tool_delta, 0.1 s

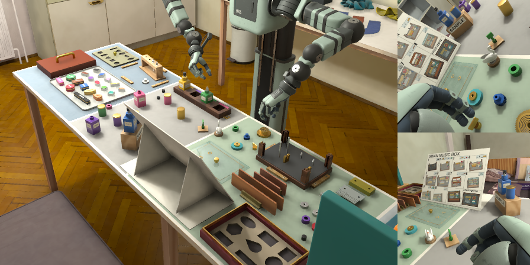R 34 796 1622, 63 58 -52, -65 2 -76, 14, tips 12 21 104, 13 58 106, 5 37 62, -9 34 55. L 264 832 1354, 0 100 2, 95 0 32, 25, tips 13 -20 104, 20 -59 106, 5 -58 105, -8 -34 55. Base. Camera 942, 0 56 83, 100 0 0

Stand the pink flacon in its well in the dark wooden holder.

R500500501500500500499t500500500i499499499m500500500r500500500 L500500500500500500501t500500500i500500500m500499500r500500500 B501498500
